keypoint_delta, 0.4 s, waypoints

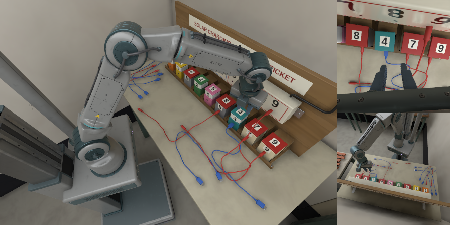R 234 567 417, 11 99 11, 72 -1 -69, 27. Base. Camera 784, -8 80 59, 99 10 0

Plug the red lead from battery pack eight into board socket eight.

R376542547472500487494500524 B500500500
